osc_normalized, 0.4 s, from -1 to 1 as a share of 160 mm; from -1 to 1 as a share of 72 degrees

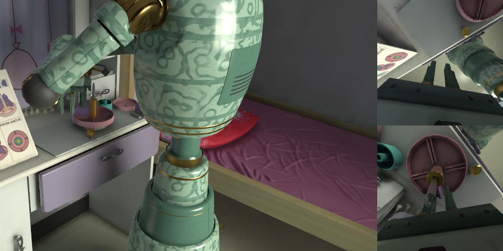R 470 18 97, 0 -1 -100, -81 58 -1, 20. L 361 187 158, -1 0 -100, -72 -69 1, 22. Base. Camera -647 1036 752, 48 -77 -43, -82 -57 11

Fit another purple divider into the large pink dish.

[0.003, -0.001, 0.100, 0.000, 0.000, 0.000, 0.64, 0.000, 0.000, 0.000, 0.000, 0.000, 0.000, 0.60, 0.000, 0.000, 0.000]
